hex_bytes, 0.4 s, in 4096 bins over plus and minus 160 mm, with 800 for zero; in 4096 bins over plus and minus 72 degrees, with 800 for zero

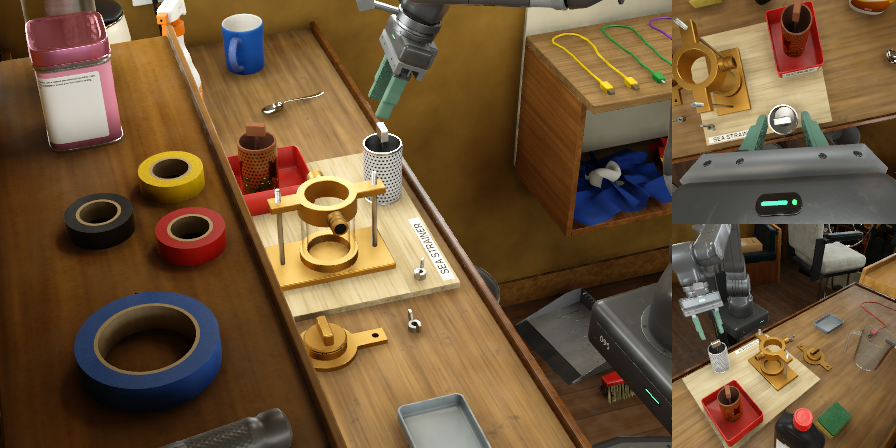R 45 873 1502, -39 92 -6, -16 0 99, 48. Base. Camera 1959, -2 59 80, 100 3 0

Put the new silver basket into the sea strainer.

7057C47EB8087FE7EE901800800800
